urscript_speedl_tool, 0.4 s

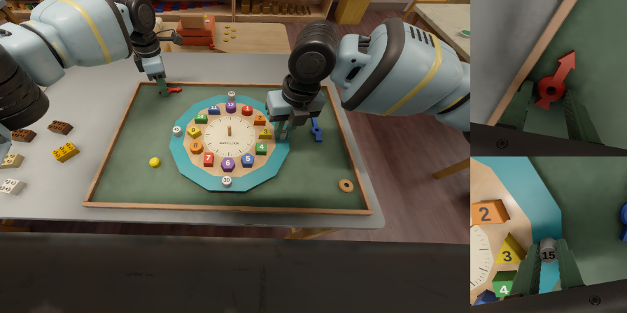R 126 375 291, 0 100 1, 99 0 14, 20. L -233 399 488, -1 100 0, 33 0 -94, 38. Base. Head 1 60. Camera 421, 0 87 50, 100 0 0

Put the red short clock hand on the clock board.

speedl(in_tool([0.000, 0.000, 0.001, 0.00, 0.00, 0.00]), a=5) # right
rq_move(174) # right
speedl(in_tool([0.000, -0.001, 0.004, 0.00, 0.00, 0.00]), a=5) # left
rq_move(195) # left
set_base([0.000, 0.000, 0.000])
set_head([0.00, 0.00])
